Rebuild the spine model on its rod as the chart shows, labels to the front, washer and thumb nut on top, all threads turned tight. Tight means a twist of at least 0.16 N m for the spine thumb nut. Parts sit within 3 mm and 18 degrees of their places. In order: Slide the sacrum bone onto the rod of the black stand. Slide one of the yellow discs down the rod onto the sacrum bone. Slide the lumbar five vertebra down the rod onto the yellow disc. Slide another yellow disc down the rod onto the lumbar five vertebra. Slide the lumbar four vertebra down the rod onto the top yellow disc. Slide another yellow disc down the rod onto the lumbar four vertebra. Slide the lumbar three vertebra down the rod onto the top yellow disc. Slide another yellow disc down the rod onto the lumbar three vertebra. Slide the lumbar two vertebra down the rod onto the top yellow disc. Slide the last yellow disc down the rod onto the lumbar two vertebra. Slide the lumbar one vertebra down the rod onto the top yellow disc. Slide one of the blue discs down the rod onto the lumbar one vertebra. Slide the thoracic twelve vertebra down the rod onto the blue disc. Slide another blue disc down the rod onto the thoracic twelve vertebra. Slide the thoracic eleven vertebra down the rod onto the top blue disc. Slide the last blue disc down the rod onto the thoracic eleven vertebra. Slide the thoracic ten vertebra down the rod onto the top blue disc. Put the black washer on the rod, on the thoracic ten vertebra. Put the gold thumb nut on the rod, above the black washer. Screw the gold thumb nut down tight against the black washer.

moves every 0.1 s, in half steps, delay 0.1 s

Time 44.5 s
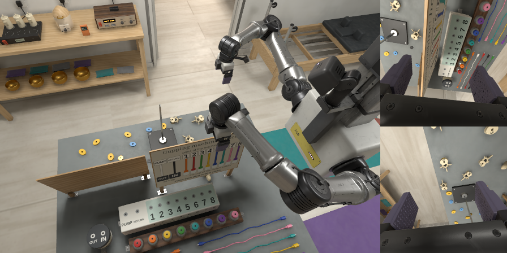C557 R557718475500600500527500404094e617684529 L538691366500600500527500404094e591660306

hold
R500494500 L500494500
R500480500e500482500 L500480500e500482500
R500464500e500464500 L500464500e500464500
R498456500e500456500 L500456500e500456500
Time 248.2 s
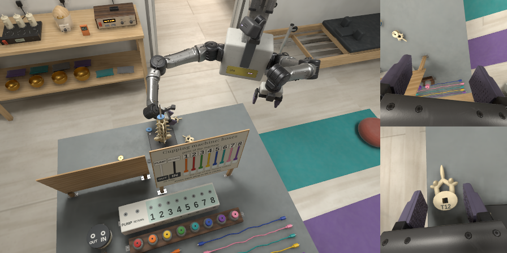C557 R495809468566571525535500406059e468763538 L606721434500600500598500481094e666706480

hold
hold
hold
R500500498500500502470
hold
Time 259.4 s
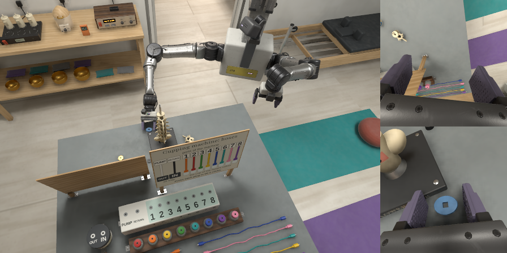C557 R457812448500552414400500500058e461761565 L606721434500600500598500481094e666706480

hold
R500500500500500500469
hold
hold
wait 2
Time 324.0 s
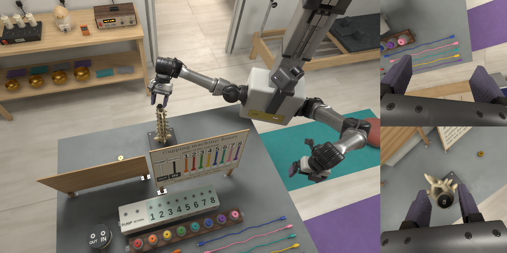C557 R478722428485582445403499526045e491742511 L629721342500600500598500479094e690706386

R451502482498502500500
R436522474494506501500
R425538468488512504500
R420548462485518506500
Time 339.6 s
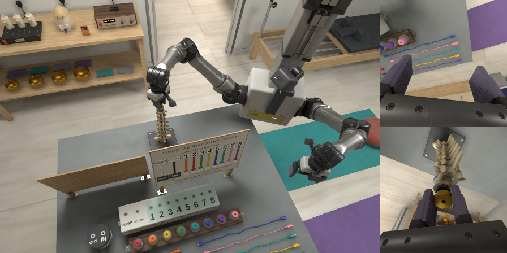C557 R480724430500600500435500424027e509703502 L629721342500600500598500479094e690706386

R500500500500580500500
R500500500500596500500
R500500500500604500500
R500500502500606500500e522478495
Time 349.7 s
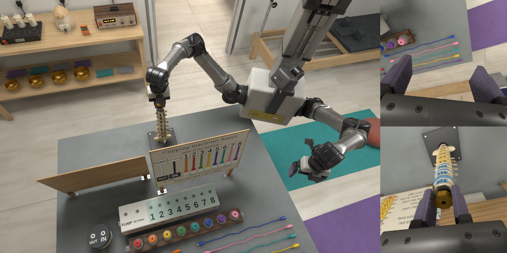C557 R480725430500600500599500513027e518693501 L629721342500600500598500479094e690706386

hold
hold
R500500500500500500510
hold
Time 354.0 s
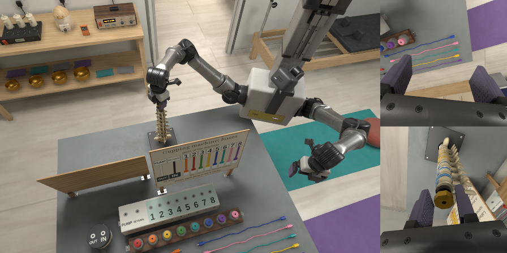C557 R480725430500600500567500426037e507705502 L629721342500600500598500479094e690706386

hold
R500500500500502500483
hold
hold
hold
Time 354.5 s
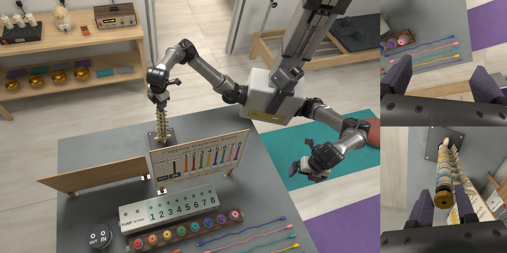C557 R480725430500600500567500426037e507705502 L629721342500600500598500479094e690706386

hold
hold
hold
hold
R500500500500504500490
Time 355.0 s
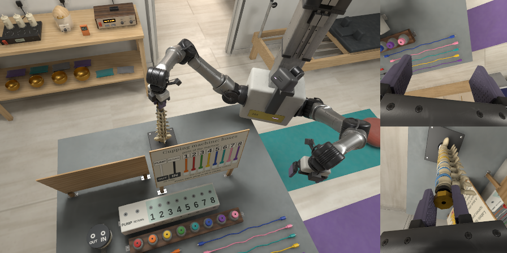C557 R480725430500600500567499426027e507705502 L629721342500600500598500479094e690706386

R500500500500526500500
R500500500500556500500
R500500500500582500500e526468498
R498500500502600500500
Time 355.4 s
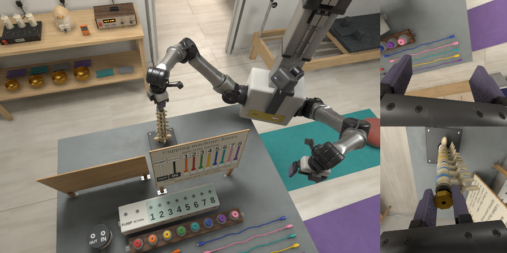C557 R480725430500600499543499410027e509703503 L629721342500600500598500479094e690706386

R498500500500608500500
R498500500500610500500e525474495
R498500500500610500500e516484496
R498500502500610500500e508492499
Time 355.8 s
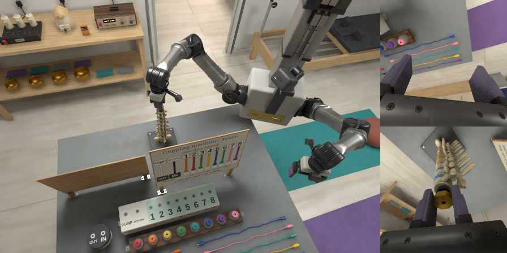C557 R480725430500600499464500407027e515696502 L629721342500600500598500479094e690706386

R498500502500610500500e500500500
R498500502500610500500e498502500
R498500502500610500500e500498500
R500500502500610500500e502496500
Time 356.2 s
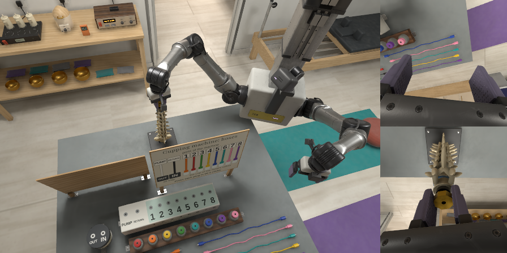C557 R480725430500600500407499464027e516695501 L629721342500600500598500479094e690706386

R500500502500608500500e500500500
R500500502500610498500e498502500
R500500502500610498500e494506501
R500500502500610500500e496504501
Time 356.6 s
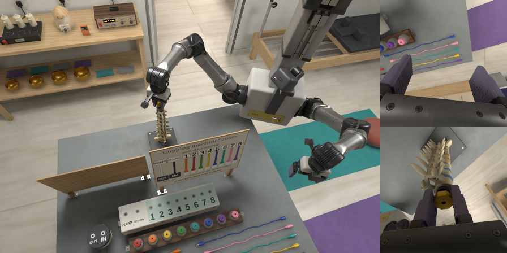C557 R480725430499600500411500545027e517695501 L629721342500600500598500479094e690706386

R500500502500610500500e500500500
R500500502500610498500e498500500
R500500502500608500500e498502500
R500500502500608500500e500500500
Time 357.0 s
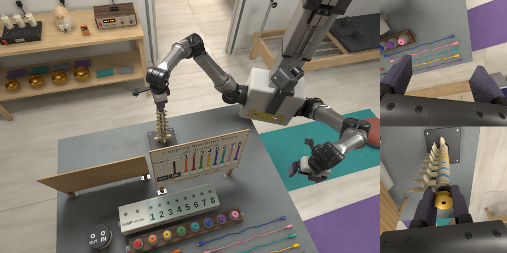C557 R480725430500600500473500596027e516695501 L629721342500600500598500479094e690706386

R500500502500610498500e502498500
R500500502500610500500e500500500
R500500502500610500500e498502502
R500500500500610500500e494506503
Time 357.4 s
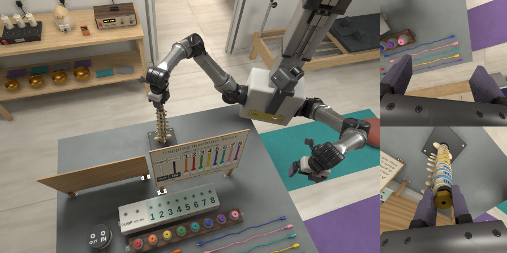C557 R480725430500600500553500585027e517695501 L629721342500600500598500479094e690706386

R500500500500610500500e502498500
R500500500500606500500e504496499
R500500500500592500500
R500500500500570500500e516486496
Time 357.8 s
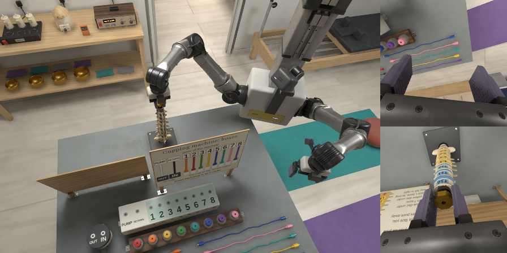C557 R480725430500600500598500520027e517695501 L629721342500600500598500479094e690706386

R500500500500540500500
hold
hold
R500500500500500500510
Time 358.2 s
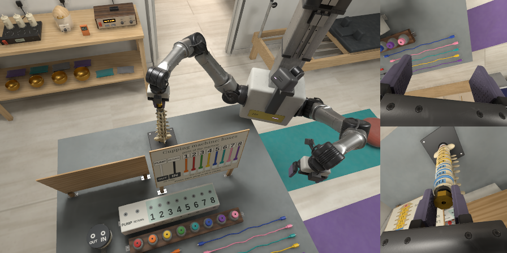C557 R480725430500600500600500495027e519692500 L629721342500600500598500479094e690706386

hold
hold
hold
hold
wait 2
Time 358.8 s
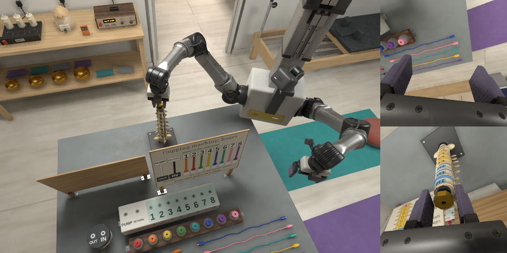C557 R480725430500600500600500495037e519692500 L629721342500600500598500479094e690706386

hold
R500500500500494500500
R500500500500472500500
R500500500500444500500
R500500500500418500500
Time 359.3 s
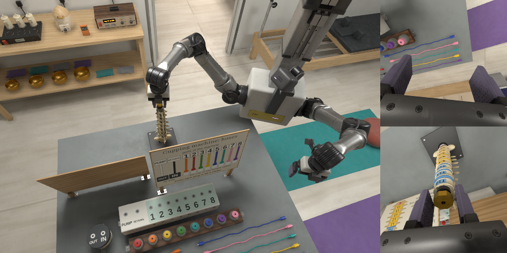C557 R480725430500600500599500510037e518693501 L629721342500600500598500479094e690706386

R500500500500400500500
R500500500500392500500
R500500500500390500500
R500502500500392500500e478524501
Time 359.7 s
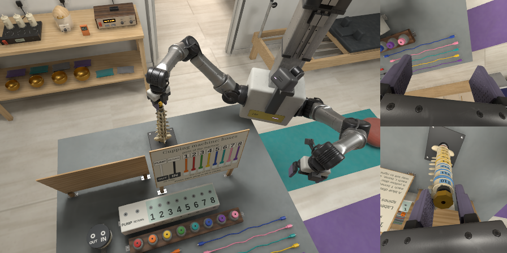C557 R480725430500600500565500576037e512700502 L629721342500600500598500479094e690706386

R500502500500392500500e488516500
R500500500500390500500e496506501
R500500500500390500500e502496500
R500500500500390500500e504492501
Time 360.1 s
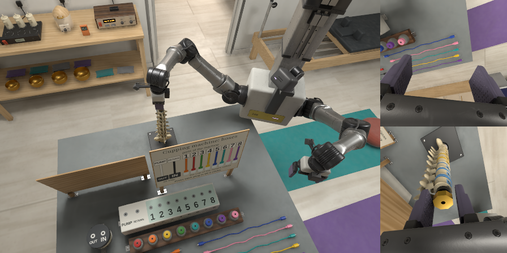C557 R480725430500600500488500599037e508704502 L629721342500600500598500479094e690706386

R500500500500390500500e498502500
R500500500500390500500e498504500
R500500500500390500500e502498500
R500500500500390500500e498502500
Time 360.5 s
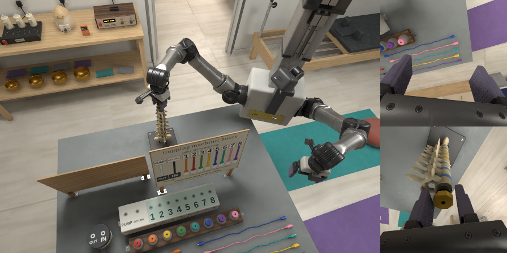C557 R480725430500600500418500558037e508704502 L629721342500600500598500479094e690706386

R500500500500392500500e498502500
R500500500500390500500e502498500
R500500500500390500500e502498500
R500500500500390500500e500500500
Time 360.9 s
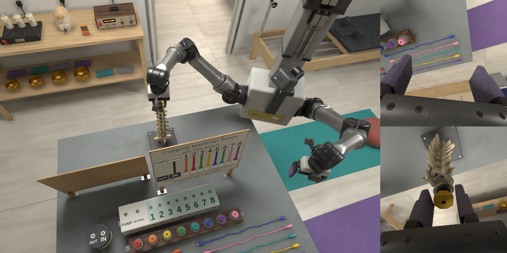C557 R480725430500600500402500478037e508704503 L629721342500600500598500479094e690706386

R500500500500390500500e500500500
R500500500500390500500e500500500
R500500500500392500500e500500500
R500500500500392500500e500500500
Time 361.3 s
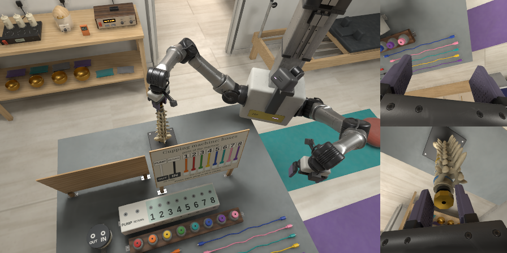C557 R480725430500600500450500413037e508704503 L629721342500600500598500479094e690706386

R500500500500390500500e498502500
R500500500500390500500e500500498
R500500500500394500500e504494499
R500500500500408500500
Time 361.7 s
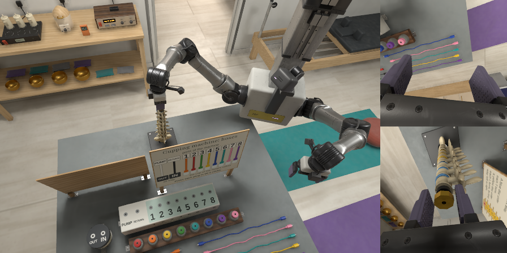C557 R480725430500600500539500408037e509703503 L629721342500600500598500479094e690706386

R500498500500430500500e492510499
R500500500500460500500
hold
hold
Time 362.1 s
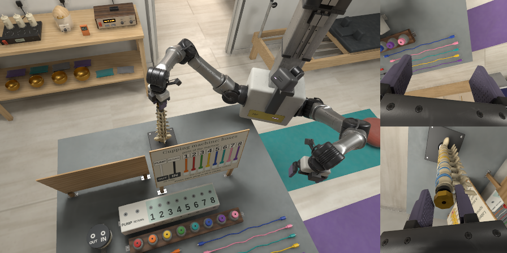C557 R480725430500600500568500426037e507705503 L629721342500600500598500479094e690706386

hold
R500500500500500500483
hold
hold
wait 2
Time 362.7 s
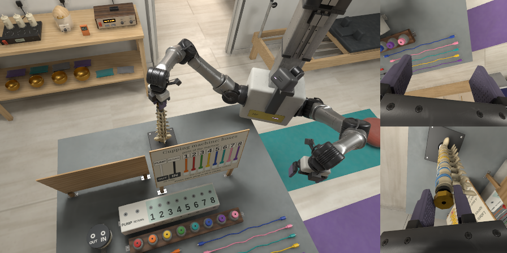C557 R480725430500600500568500426028e507705503 L629721342500600500598500479094e690706386

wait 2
R500500500500500500490
R500500500500516500500
R498500500500542500500
R498500500500570500500
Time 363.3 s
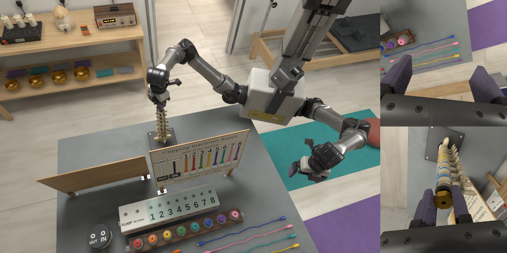C557 R480725430500600500564500423027e508705503 L629721342500600500598500479094e690706386

R498500500500594500500
R498500500500606500500e534462495
R498500500500610500500
R498500500500610500500e525474495
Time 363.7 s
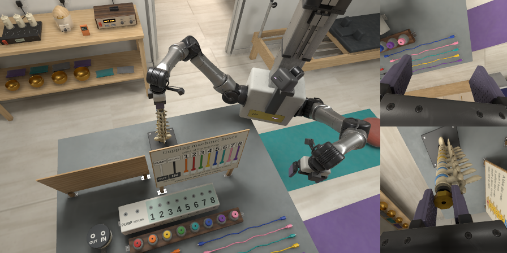C557 R480725430500600500505500400027e513699502 L629721342500600500598500479094e690706386

R498500500500610500500e512488496
R498500502500610500500e500500500
R498500502500612500500e498502502
R498500502500612500500e498502500
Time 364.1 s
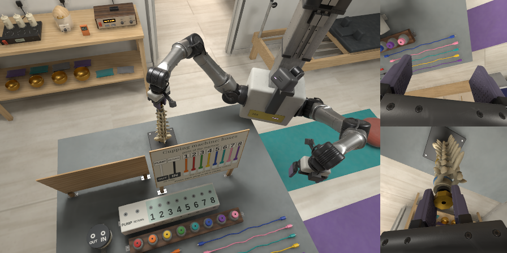C557 R480725430500600500430500429027e516695501 L629721342500600500598500479094e690706386

R498500502500610500500e498502500
R500500502500610500500e500500502
R500500502500610500500e502496502
R500500502500610500500e502498502
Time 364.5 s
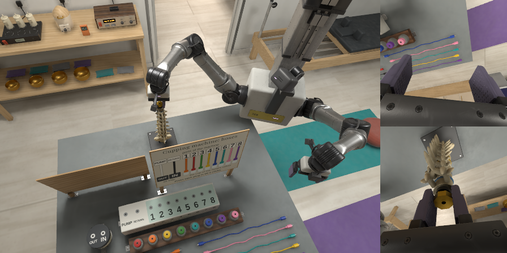C557 R480725430499600500400499505027e516695501 L629721342500600500598500479094e690706386

R500500502500610500500e500502502
R500500502500610500500e500500502
R500500502500610500500e498504502
R500500502500610500500e498502502
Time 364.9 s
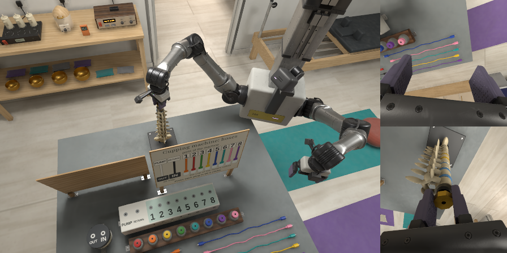C557 R480725430500600500436500577027e516695501 L629721342500600500598500479094e690706386

R500500502500610500500e500502502
R500500502500610500500e498502502
R500500502500610500500e500500502
R500502502500610500500e504496501
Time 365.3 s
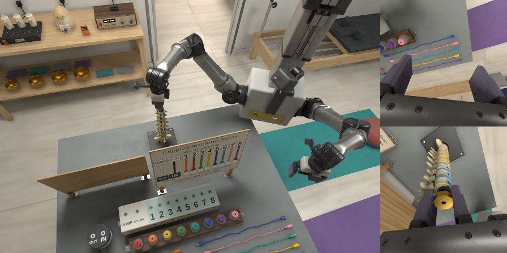C557 R480725430500600500515500599027e516695501 L629721342500600500598500479094e690706386

R500502500500610500500e504498499
R500502500500610500500e500502500
R500502500500610500500e508492499
R500502500500600500500e510490499
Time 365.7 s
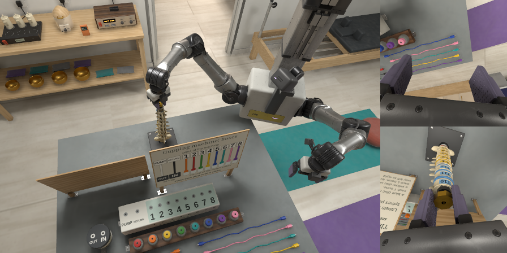C557 R480725430500600500583500556027e517695501 L629721342500600500598500479094e690706386

R500502500500582500500e506494499
R500500500500554500500
R500500500500524500500
hold
